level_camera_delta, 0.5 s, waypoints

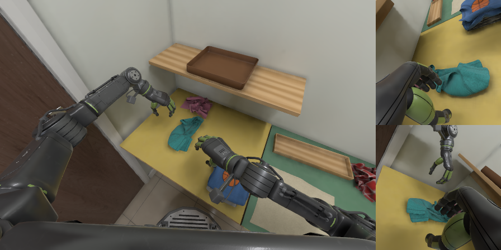R 58 488 235, -21 93 31, -52 -37 77, 48, tips 15 15 124, 21 78 126, 4 78 125, -13 79 122, -28 81 110. L -119 522 471, 0 100 -1, -100 0 1, 50, tips 15 -14 124, 21 -79 125, 4 -79 125, -13 -80 121, -27 -82 109. Base. Head 2 52. Camera 680, 0 79 61, 100 0 0

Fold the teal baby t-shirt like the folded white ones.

R503505515499500497489t500505500i500494500m500495500r500495500l500493500 L514506507500482500492t500493500i500503500m500502500r500508500l500506500 B500500500
